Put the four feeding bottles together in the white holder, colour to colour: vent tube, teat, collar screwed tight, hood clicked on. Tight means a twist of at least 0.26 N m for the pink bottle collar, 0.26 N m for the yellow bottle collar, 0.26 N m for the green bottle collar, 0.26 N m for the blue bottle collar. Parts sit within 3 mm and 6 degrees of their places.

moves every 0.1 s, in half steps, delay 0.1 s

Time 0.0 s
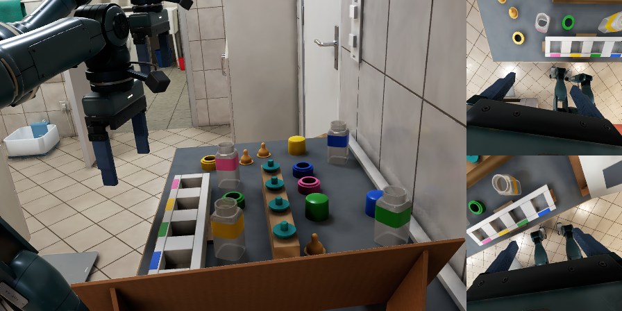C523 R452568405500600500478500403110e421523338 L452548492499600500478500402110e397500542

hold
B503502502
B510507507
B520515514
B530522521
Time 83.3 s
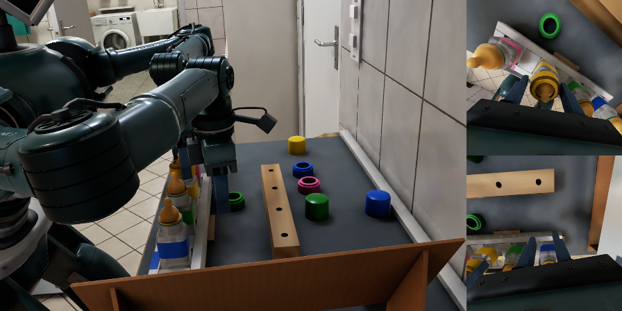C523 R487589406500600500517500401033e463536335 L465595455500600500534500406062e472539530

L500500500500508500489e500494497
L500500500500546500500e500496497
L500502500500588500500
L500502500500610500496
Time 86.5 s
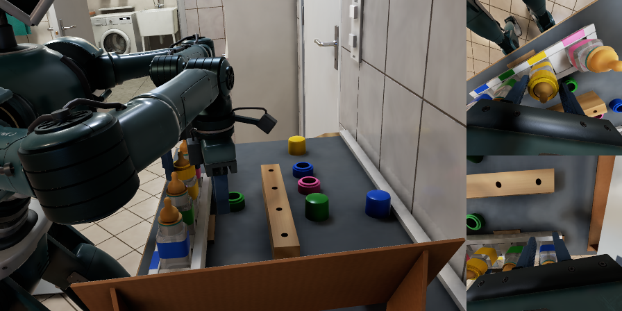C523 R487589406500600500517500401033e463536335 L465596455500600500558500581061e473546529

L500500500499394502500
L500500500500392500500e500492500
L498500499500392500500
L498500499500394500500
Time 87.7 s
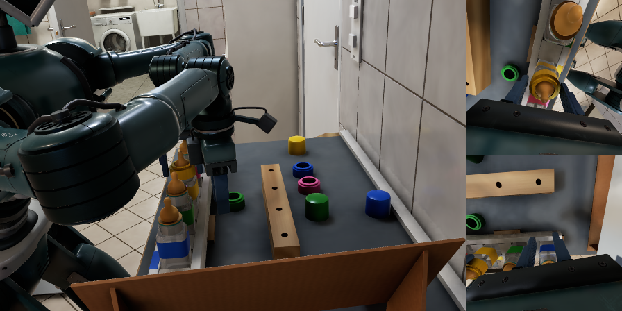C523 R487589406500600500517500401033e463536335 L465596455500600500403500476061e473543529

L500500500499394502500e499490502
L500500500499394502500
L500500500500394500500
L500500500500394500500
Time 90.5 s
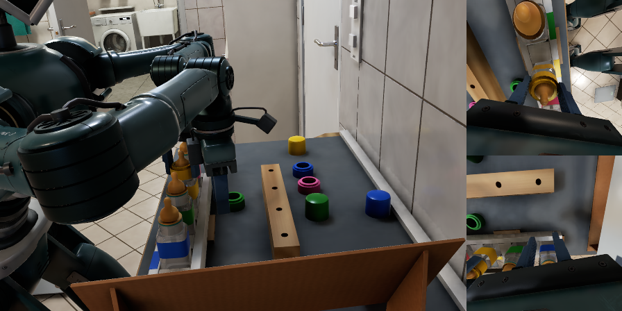C523 R487589406500600500517500401033e463536335 L465596454499600499409499542053e473544530

L502502504502588497500
L503502502502606497500
L503502502502608497500
L503502502501610498500
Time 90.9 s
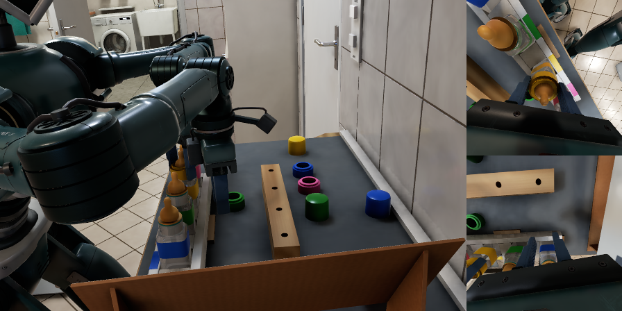C523 R487589406500600500517500401033e463536335 L464596454499600499441500580053e473545530

L503502502501602498500e500498500
L503502502501566498500
hold
hold
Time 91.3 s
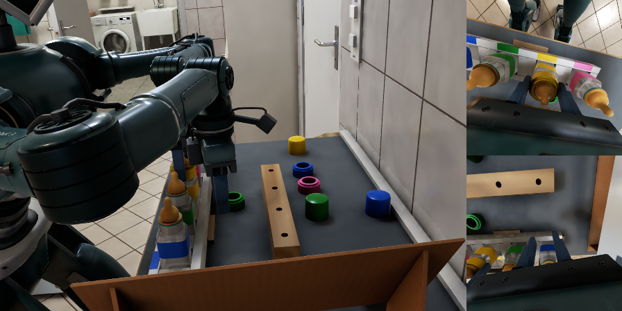C523 R487589406500600500517500401033e463536335 L464596454499600500502500600053e473545529

hold
L503502502500542497504
L503502502500574497500
L502502501501560498500
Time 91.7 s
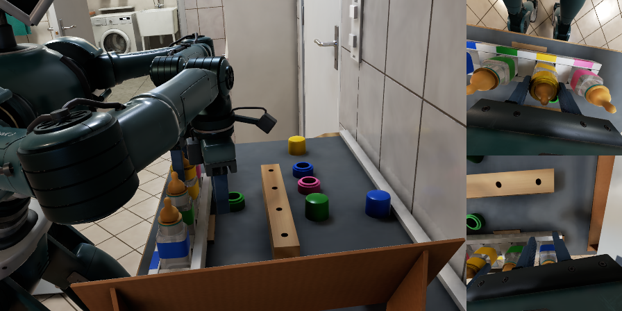C523 R487589406500600500517500401033e463536335 L465596454499600499514501599053e473546530

hold
hold
L498500503502504501506
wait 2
L498500503500490500500
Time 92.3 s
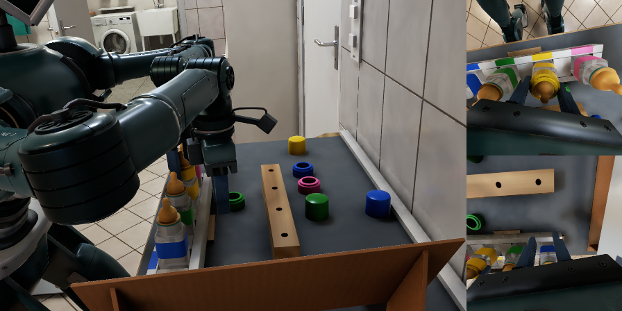C523 R488589406500600500517500401033e463536335 L465596454500600499538501593051e473546529

L498500503500478500500
L499500502502478501500
L499502502502488501517
hold
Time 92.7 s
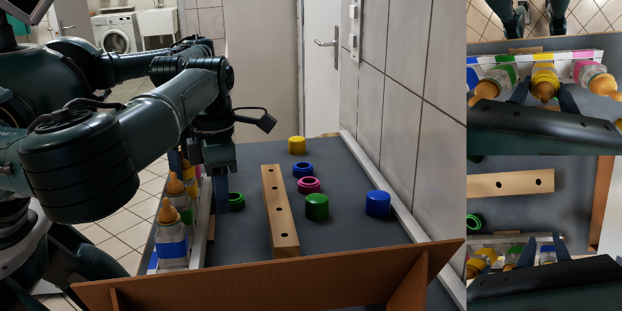C523 R487589406500600500517500401033e463536335 L465596454500600499528501596051e473546529

hold
hold
hold
hold
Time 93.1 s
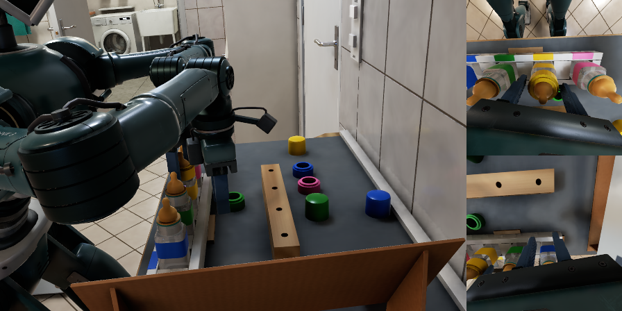C523 R487589406500600500517500401033e463536335 L465596455500600500526500597068e473546529

L500476500500492500500
L502448501500484500500
L506426502500474500500
L518420505500468500503
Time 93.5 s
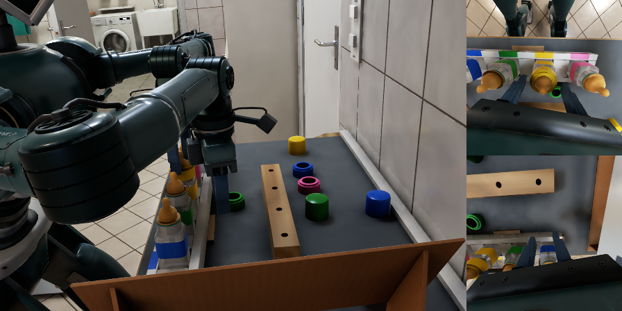C523 R487589406500600500517500401033e463536335 L465587455500600500515500599068e473541529

L550448516500466500500e488464516
L581484528500466500500e487488522
L596508533500464500500
L599518533500464500500
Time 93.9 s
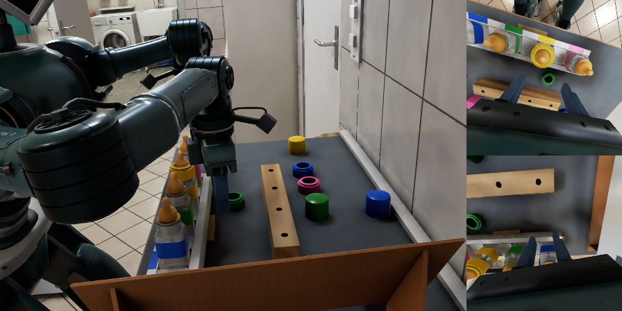C523 R487589406500600500517500401033e463536335 L477581459500600500493500600071e471537532

L597522532500466500500
L597526532501466498500
L596528533501464498500
L595532532501464498500e503512495
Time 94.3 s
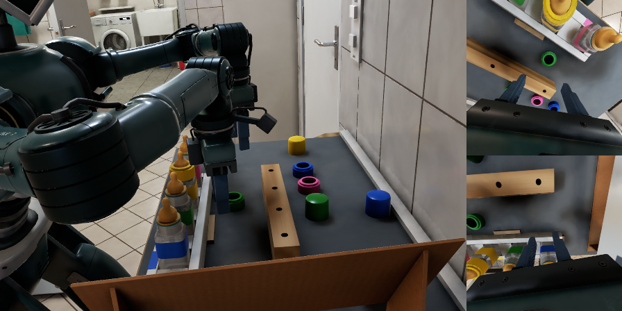C523 R487589406500600500517500401033e463536335 L500586467500600500464500593071e470542535

L593536531500466500500e508508486
Re498494499 L593540528500466500500
L591544527501466498500
L586552527500466497500
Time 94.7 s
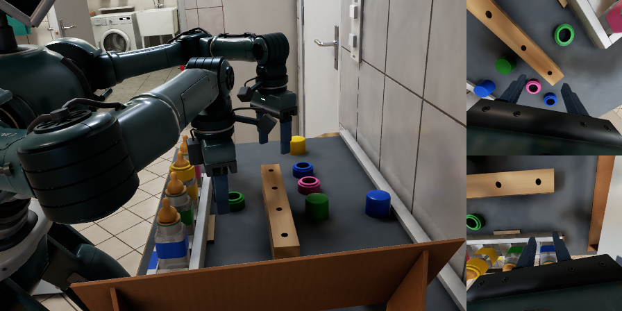C523 R488589406500600500517500401033e462535335 L520594474499600500442499581071e472544531

L580562525500464497500
L572568523501466498500
L548568515501472498500
L527560507501478498500
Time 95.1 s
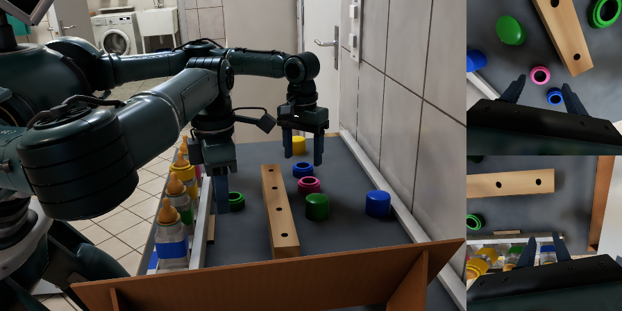C523 R487589406500600500517500401033e463535335 L534608479499600500424499565071e475550525

L512536501500486497500
L506514499
hold
hold
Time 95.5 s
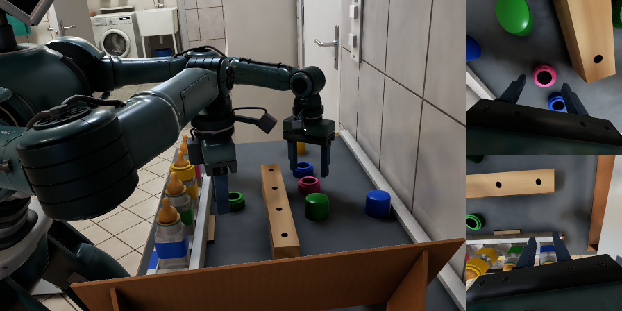C523 R487589406500600500517500401033e463535335 L535613479500600500420500560071e475553524

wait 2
L498518499
L500538497
L500548497
L500544500
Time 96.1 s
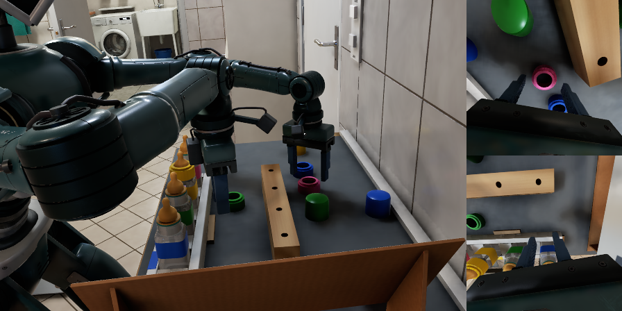C523 R487589406500600500517500401033e463535335 L535617479500600500420500560071e475555523

L500532500
L500516500500502500479
L500508500
L500504500500500500500
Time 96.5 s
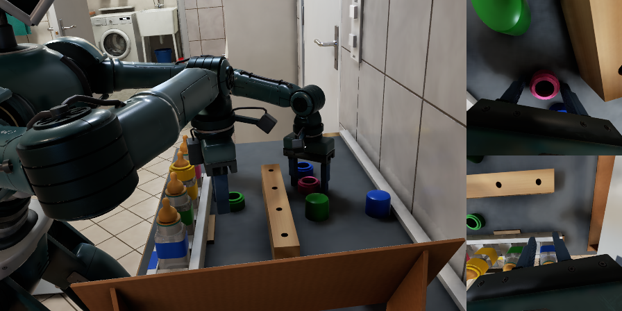C523 R487589406500600500517500401033e463535335 L535623479500600500420500560065e475558522

hold
hold
L500476500500488500500
L497448500500474500496e501472508
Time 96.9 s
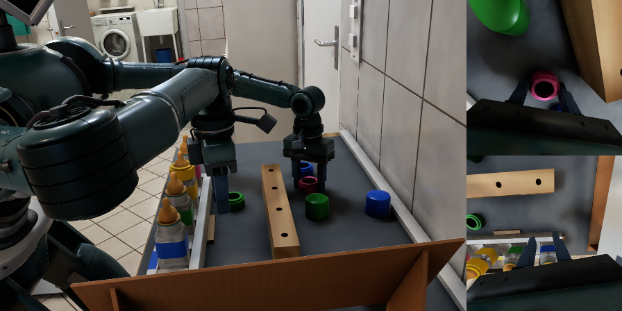C523 R487589406500600500517500401033e463535335 L535624479500600500420500560053e475559522

L490418500500466500500e501454516
L476404500499462502500
L450406502499460502500
L430416502500460500500
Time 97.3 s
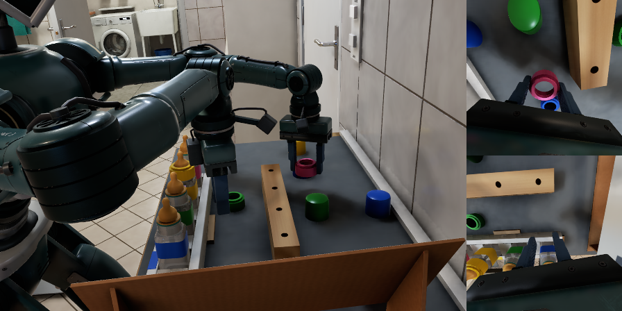C523 R487589406500600500517500401033e462536335 L533609479500600500409500541053e474551526

L416428502502460501500
L408436502500460503500
L404444501499460502500e472472546
L401450501499460502500
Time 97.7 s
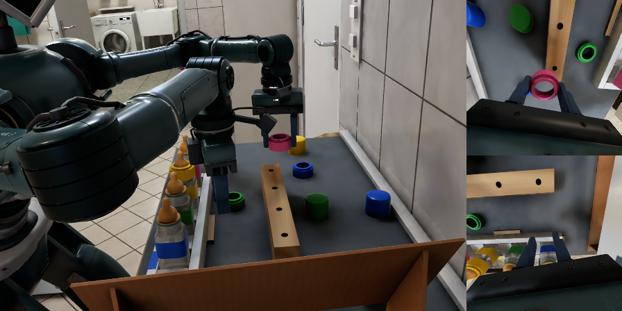C523 R487589406500600500517500401033e462536335 L516592479501600500401501512053e469544537

L398454502499460502500
L396458502500460503500
L394462501500460503500
L392466500499460502500
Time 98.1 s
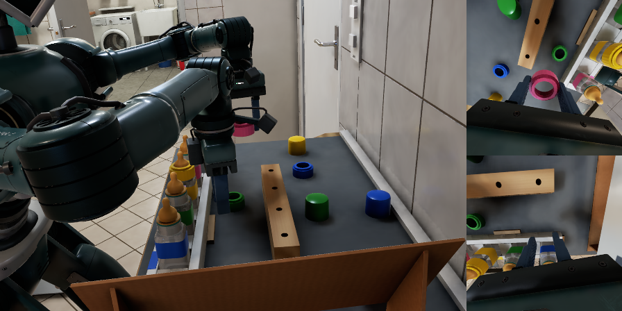C523 R487589406500600500517500401033e462536335 L492581479501600501402501479053e461539547

L391474502499460502500e473476528
L394484501500460503500e477474523
L412504500500464503500
L438520501499470502500
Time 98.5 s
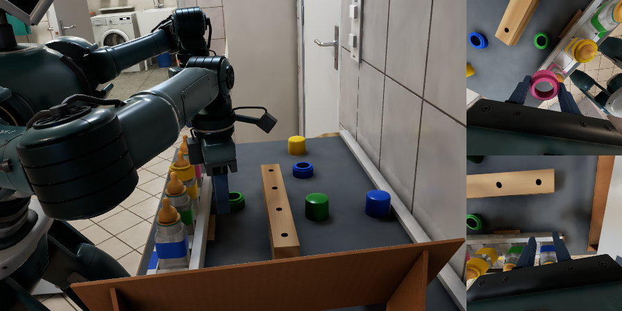C523 R487589406500600500517500401033e463535335 L472576479501600501411501455053e457535551

L468516500499482502500
L488506499499492502500
hold
hold
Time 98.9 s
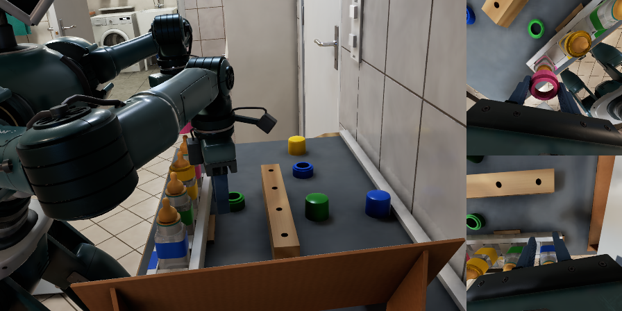C523 R487589406500600500517500401033e463535335 L464579479500600500419500442053e455535553

L502528501
L503554502
L502568501
L500562500
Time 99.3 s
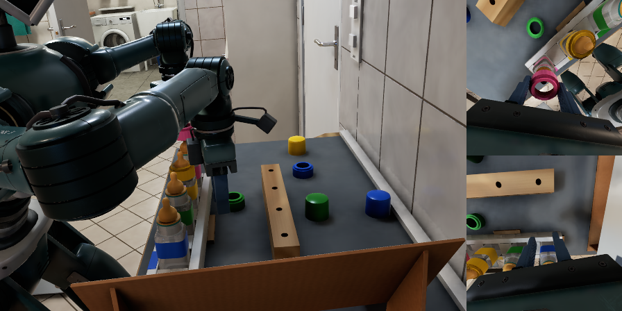C523 R487589406500600500517500401033e463535335 L464586479500600500418500442053e455540553

L500546500
L500526500
hold
hold
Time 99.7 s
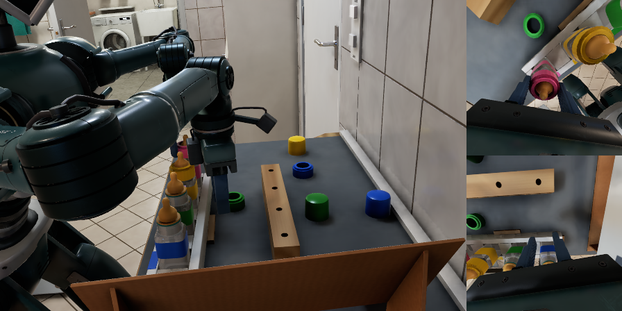C523 R487589406500600500517500401033e463535335 L464594479500600500418500442053e456543554

hold
hold
L500508503500544500504
L500508503500586500500
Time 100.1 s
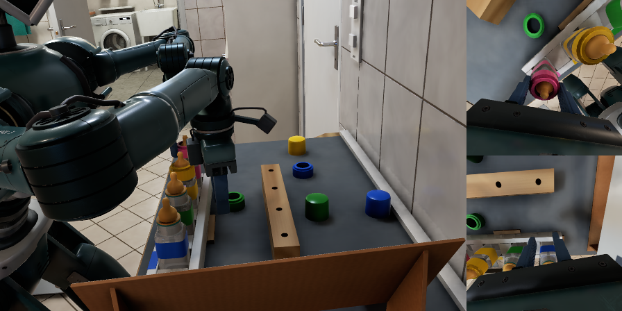C523 R487589406500600500517500401033e463535335 L464594479500600500412500452052e456543554

L499508502502604501500e501502498
L499508502502606501500
L499508502502608501500
L500506503500608500500
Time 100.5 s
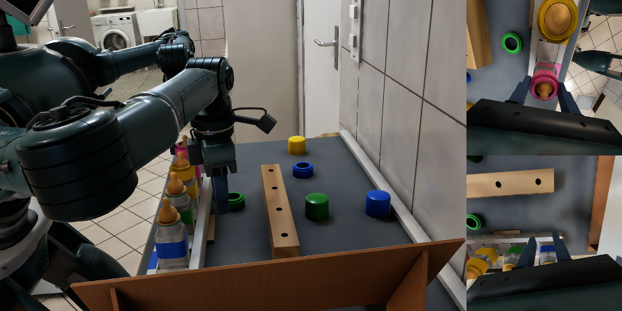C523 R487589406500600500517500401033e463535335 L464594479500600500403500525052e456544554

L499506502500608500500
L499506502502608501500e501502498
L499506502502608501500
L499506502502606501500
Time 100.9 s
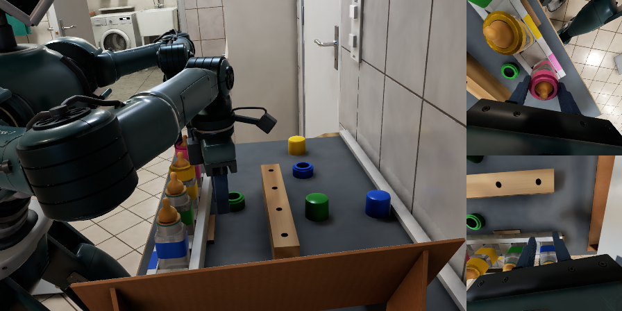C523 R487589406500600500517500401033e463535335 L464594479500600500441500581052e456545554

L499504502502606501500
L499504502502608501500
L500504503502608501500e501504498
L499504504503608500500
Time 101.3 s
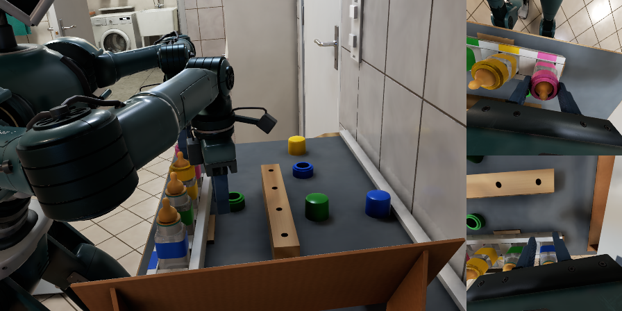C523 R487589406500600500517500401033e463535335 L464594479500600500514500599052e456546553

L498504503501608498500
L499502502503608500500
L500502503503606500500e503500500
L500502503502592501510
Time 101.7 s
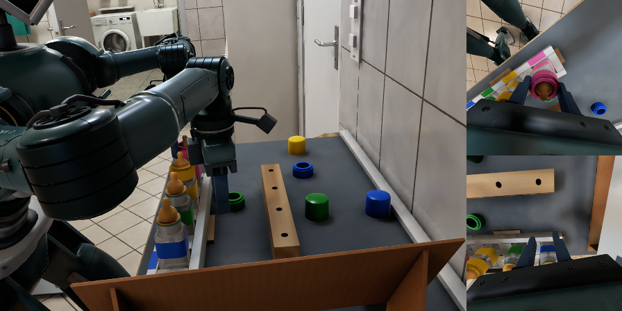C523 R487589406500600500517500401033e463535335 L464594479500600500579500561052e456547553

L500502503502518501509
L500502503502438501500
L500500500501396498500
L500500500501388498500e499488502
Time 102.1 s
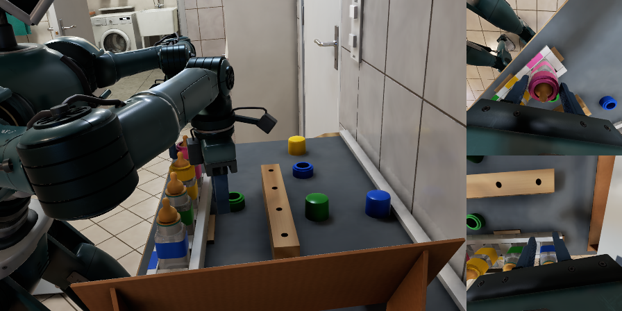C523 R487589406500600500517500401033e463535335 L464595479499600500576501565061e456547554

L500500500500386500500
L500498500500386500500
L500500500500386500500
L500500500500386500500
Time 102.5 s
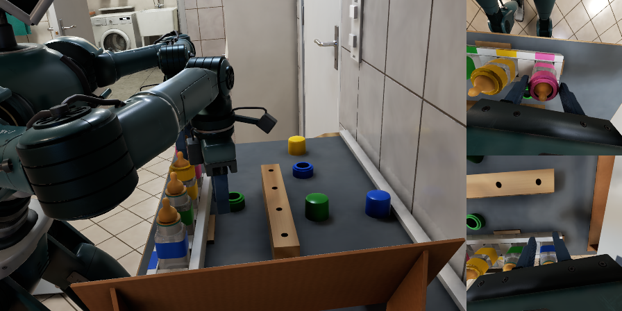C523 R487589406500600500517500401033e463535335 L464594479500600501504500600061e456546554

L500500500500386500500e499490502
L500500500500386500500
L500498500500386500500
L500500500498388499500
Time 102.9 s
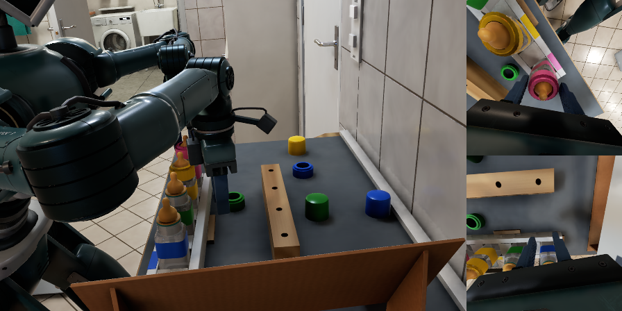C523 R487589406500600500517500401033e462536335 L464594479500600501429499570061e456544554

L500500500498388499500
L500500500500386500500
L500500500499386502500e500490497
L500500500500386500500
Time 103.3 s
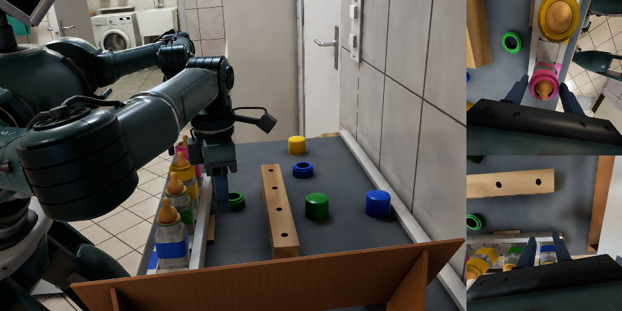C523 R488589406500600500517500401033e463535335 L464594479500600500401500485061e456544554

L500500500500386500500
L500502500500386500500
L500500500500386500500e500494500
L500500500500402500487
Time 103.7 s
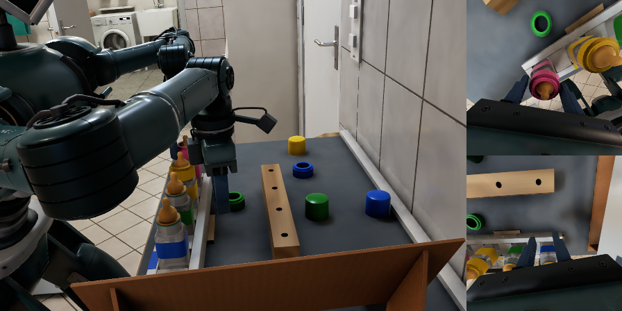C523 R487589406500600500517500401033e463535335 L464595479500600501437500423061e456543554

L500500500500480500500
L500500500500562500500
L500500500500604500500e500504500
L500502500500614500500
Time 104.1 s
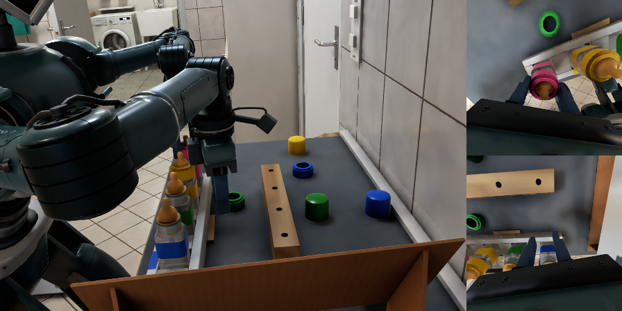C523 R487589406500600500517500401033e463535335 L464594479500600501435500424052e456543554

L500502500500614500495
L500500500500614500500e499504502
L500500500502614501500
L497500500502614501500
